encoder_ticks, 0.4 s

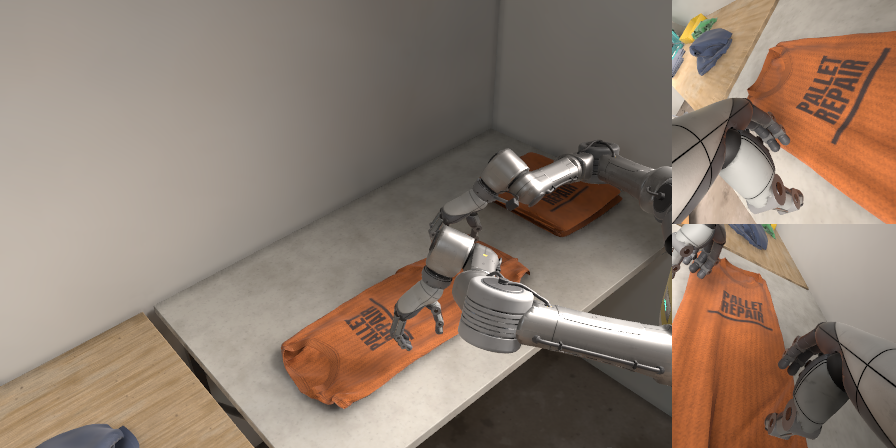R joints 24 69 -20 135 54 -75 42, 559 -316 127, 5 2 -100, 96 28 5, 59, tips 12 13 134, 25 89 135, 7 89 136, -11 89 131. L joints 102 25 -99 100 79 -81 116, 617 -46 84, -23 6 -97, -91 -37 19, 59, tips 12 -13 134, 25 -88 135, 6 -89 135, -12 -89 131. Torso joints 641. Base. Camera 506 1013 1195, 21 -78 -60, -98 -20 -8
2325,2837,1819,3586,2658,1194,2531,59,12,13,134,25,89,135,7,89,136,-11,89,131,3206,2330,919,3186,2942,1127,3367,59,12,-13,134,25,-88,135,6,-89,135,-12,-89,131,641,0,0,2048

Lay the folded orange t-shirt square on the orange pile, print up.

2326,2838,1820,3587,2660,1193,2531,60,13,13,134,25,88,135,7,89,136,-11,89,131,3176,2214,990,3128,2859,974,3654,59,12,-13,134,25,-89,135,7,-89,135,-12,-89,131,640,0,0,2048
